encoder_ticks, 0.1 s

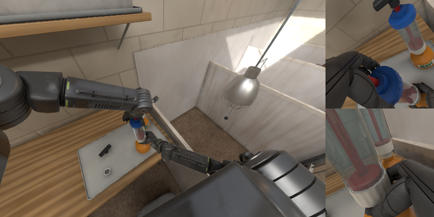R joints 2 28 -43 100 -34 -23 132, 480 -48 947, 41 79 -45, 89 -45 3, 33, tips 12 11 104, 18 58 105, 4 56 105, -10 58 102, -22 58 91. L joints 111 -2 -119 97 83 -78 130, 474 -50 1131, -8 -5 -100, -85 -53 9, 81, tips 13 8 104, 18 -88 105, 3 -88 105, -11 -88 102, -24 -87 86. Torso joints 897. Base. Camera 126 -34 1568, 62 -28 -73, -41 -91 0
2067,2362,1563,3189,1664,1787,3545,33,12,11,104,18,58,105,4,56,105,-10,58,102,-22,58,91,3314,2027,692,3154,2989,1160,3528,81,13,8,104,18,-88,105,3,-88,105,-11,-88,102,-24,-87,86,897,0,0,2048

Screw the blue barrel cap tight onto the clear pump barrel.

2066,2361,1566,3187,1664,1791,3548,18,13,47,93,18,45,101,4,46,101,-11,55,101,-27,54,91,3316,2031,692,3158,2982,1167,3514,72,13,1,104,18,-83,106,3,-83,105,-11,-84,102,-23,-84,88,897,0,0,2048
